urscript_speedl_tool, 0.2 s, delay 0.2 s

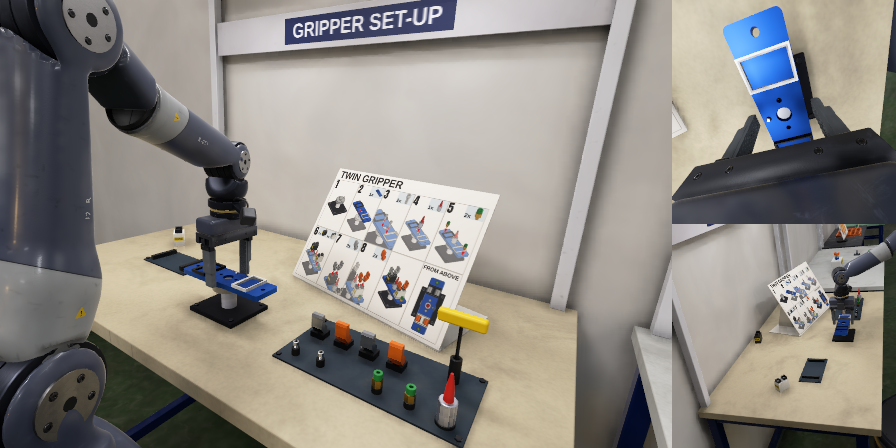R -199 295 681, -1 100 -1, -55 -1 -84, 74. Base. Camera 373, 1 26 97, 100 -5 0

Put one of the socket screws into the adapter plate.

speedl(in_tool([0.029, 0.006, -0.082, 0.01, 0.00, -0.49]), a=5)
rq_move(84)
set_base([0.000, 0.000, 0.00])
